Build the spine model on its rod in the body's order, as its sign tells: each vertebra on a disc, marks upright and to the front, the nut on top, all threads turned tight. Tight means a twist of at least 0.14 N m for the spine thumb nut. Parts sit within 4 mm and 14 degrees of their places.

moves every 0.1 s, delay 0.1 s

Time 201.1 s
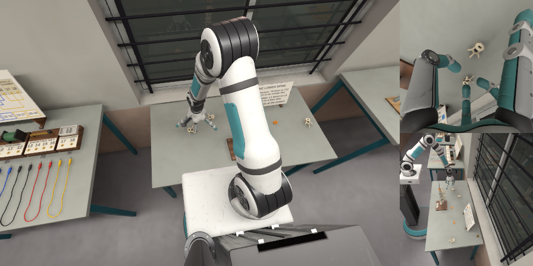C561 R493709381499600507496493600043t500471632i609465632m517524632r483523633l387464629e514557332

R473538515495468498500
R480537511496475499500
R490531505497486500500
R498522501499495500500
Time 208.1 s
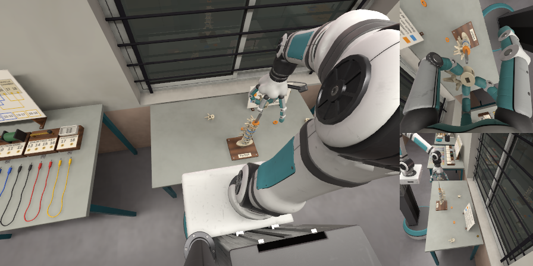C561 R566634357500600499407500464029t500477632i590471645m514518632r487517632l411471645e542524270

R505515499501493500500m497498498r503498498
R504515499501495500500
R502513499500497500500t500503498
R501509500r503498498l499500499
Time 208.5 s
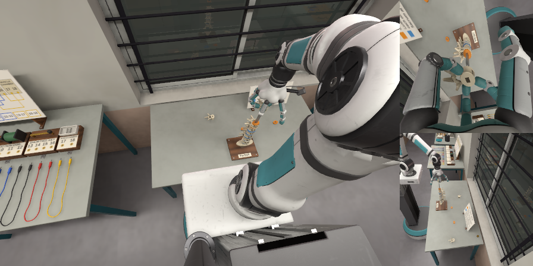C561 R567641356500600500410500455029t500477632i590471645m514519632r487517632l411471645e543524274

R500505500i501500499l498500499
Ri502500499
hold
R501499499i502499499l498499499
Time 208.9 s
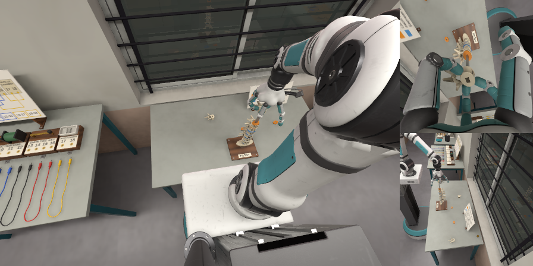C561 R567643356500600500411500455029t500477632i591471644m514519632r487517632l409471644e544524275

hold
hold
R501506499
R501514499
R500517500
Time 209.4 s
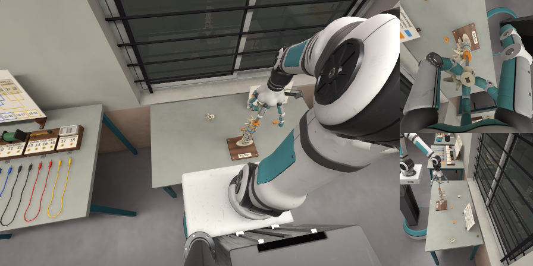C561 R567646356500600500411500455029t500477632i592470644m514519632r487517632l408470644e544524277

R500516500500500501500
R501515499499500504500
R501514499497500508500
R501512500495500511500
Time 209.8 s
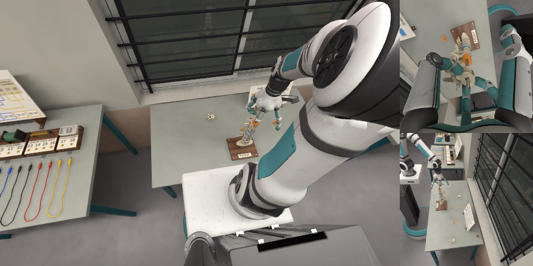C561 R567653356494600498411493455029t500477632i592470644m514519632r487517632l408470644e547525283

R501511500493500513500
R501512499492500515500
R501514499492500516500
R501514500492500516500
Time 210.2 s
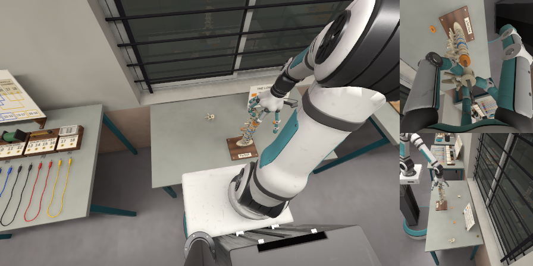C561 R567658356473595487415470457031t500477632i592470644m514520633r488518632l408470644e554529296

R501514500492500516500
R502512500493500514500i501500499r502497498l499500499
R503510500495500511500t500502500m497496498
R502508500496501508500t500501501m497495497
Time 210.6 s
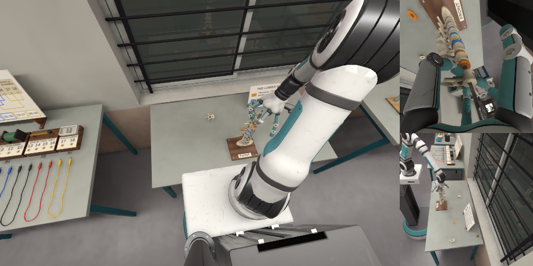C561 R567663356454586477424449461031t500479630i592470643m515521634r487519633l407470643e562535308

R502506499497501506500t500500501i501500500
hold
R501502499499500501500
hold
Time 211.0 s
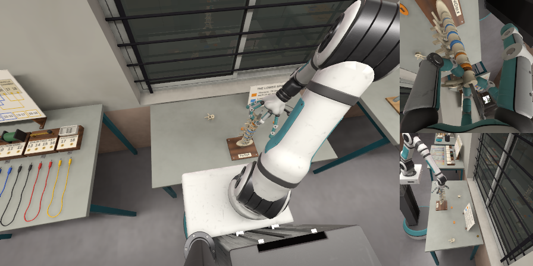C561 R567664356449583475426444463032t500479630i594470643m515522634r487520633l407470643e565538311

Rt500499502m495494496
hold
Rm496495497r502496498
R502500499t500500501m499498499r501499499
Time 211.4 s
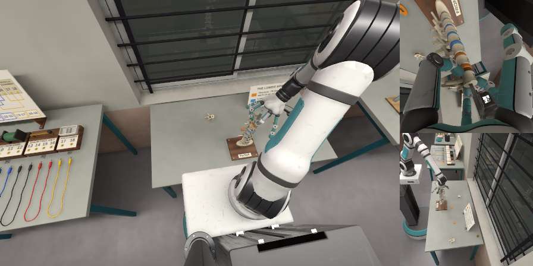C561 R567664356449583475426444463032t500479630i594470643m515522634r487520633l407470643e565538311

R502500500t500500499m501500500r500501500
R503500500t500499500m501500500
R504499500m500500499r499500500
R509493503t500498500m500500499r499500499
R517488508t500496500m501502499r499501499
